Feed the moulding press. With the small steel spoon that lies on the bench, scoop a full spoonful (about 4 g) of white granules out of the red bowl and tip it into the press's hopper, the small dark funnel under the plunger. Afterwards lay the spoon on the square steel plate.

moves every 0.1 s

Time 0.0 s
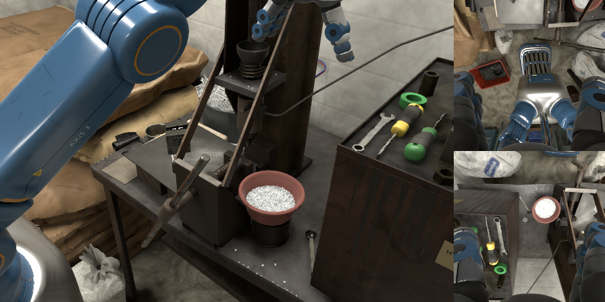C535 R526552400500600500425500566115t500428616i515570617m485570617e470536362 L441538455500600500575500434115t500572616i515429617m485429617e381520421

hold
R500501499e500502500 L500501499
R500506499e500506500 L500506499e500506500
R500512500e500513500 L500513500e500513500
R499518500e499516498 L499518500e499517500
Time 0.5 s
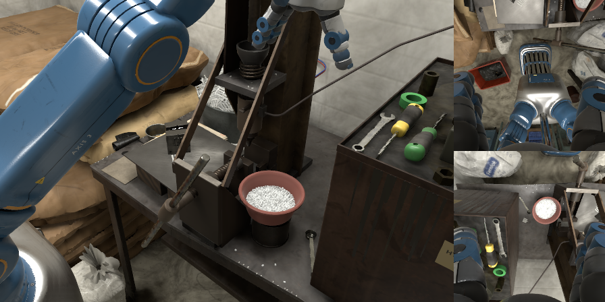C535 R526556400500600500425500566115t500428616i515570617m485570617e470538362 L441543455500600500575500434115t500572616i515429617m485429617e381522421

R499523500e498515494 L499523500e497519500
R499524499e498514493 L500524499e497519499
R500523499e498516495 L499522499e498519499
R500521499e499518498 L499520499e499519500
R499519500e500520499 L500520500e500520500
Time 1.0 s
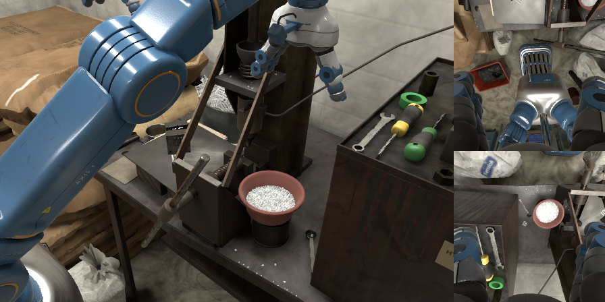C535 R526569400500600500425500566115t500428616i515570617m485570617e469548360 L441555455500600500575500434115t500572616i515429617m485429617e380533420

R499518500e501521502 L500518500e501521500
R500519499e500521502 L500518500e501521500
R500519500e500521501 L499519500e500520500
R499519500e500520500 L499520500e500520500
R499520500e500520499 L500520499e500520500
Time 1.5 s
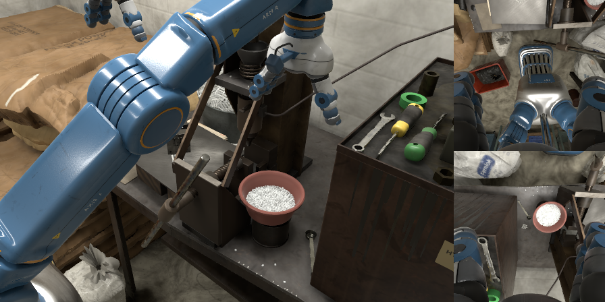C535 R526580400500600500425500566115t500428616i515570617m485570617e469559360 L441567455500600500575500434115t500572616i515429617m485429617e380544420

R500520499e500520499 L500520499e500520500
R500520499e500520500 L500520500e500520500
R500519500e500520500 L499519500e500520500
R500518500e500521502 L499518500e501520500
R500514499e502526507 L500513499e504522501
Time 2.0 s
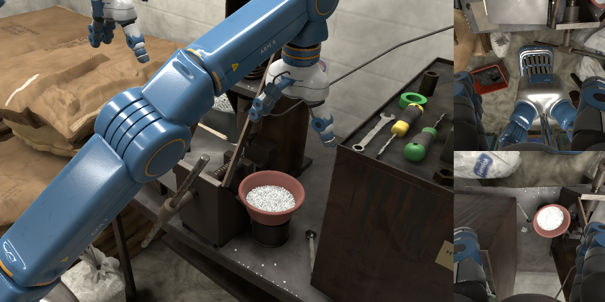C535 R526591400500600500425500566115t500428616i515570617m485570617e469570360 L441577455500600500575500434115t500572616i515429617m485429617e380555420

R499507500e503521508 L500507499e505517501
Re501509504
hold
hold
hold
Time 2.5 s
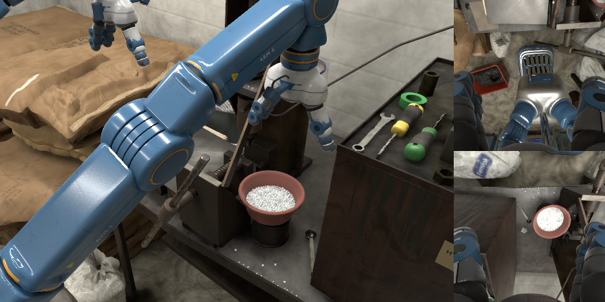C535 R525592400500600500425500566115t500428616i515570617m485570617e470576362 L441578455500600500575500434115t500572616i515429617m485429617e382560421

hold
R500509498500497500500
R498519495501493499500
R496531492501489499500
R495541492501486499500
